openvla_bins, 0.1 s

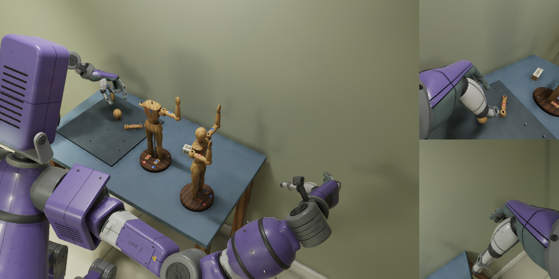R 244 105 948, -26 -17 95, 96 -15 23, 96, tips 15 -12 123, 21 106 124, 4 106 125, -13 107 122. L -363 -159 1479, 33 91 26, -78 41 -47, 27, tips 15 -17 125, 15 -76 126, 7 -44 75, -10 -40 66. Base. Camera 1094, 6 -70 -71

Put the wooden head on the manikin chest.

128 128 128 128 128 128 255 128 128 128 128 128 128 128 128 128 128 128 128 118 129 142 128 128 128 73 128 128 128 128 128 128 128 128 128 128 128 128 128 128 128
